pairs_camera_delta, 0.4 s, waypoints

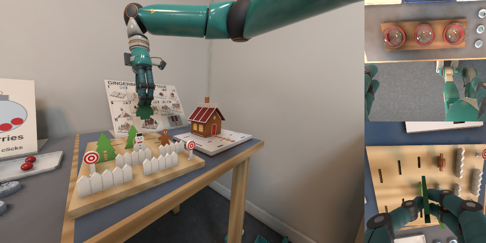R -122 -67 387, 5 99 12, 57 7 -82, 0, tips 0 -7 145, 12 8 146, -12 9 146. L -416 -116 -78, 0 98 18, 83 -10 55, 126, tips 0 75 145, 12 -74 147, -12 -74 147. Base. Head -34 10. Camera 169, 0 -98 -18

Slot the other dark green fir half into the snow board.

R: position x=+129 y=+29 z=+83 rotation rx=-0.6 ry=-1.8 rz=-1.0 grip=+1 thumb thumb_x=+0 thumb_y=+27 thumb_z=-17 index index_x=+0 index_y=-21 index_z=-11 middle middle_x=+0 middle_y=-22 middle_z=-11 | L: position x=+0 y=+0 z=+0 rotation rx=+0.0 ry=+0.0 rz=+0.0 | base forward=+0 left=+0 turn_left=+0.0 | head pan=-0.1 tilt=+0.1
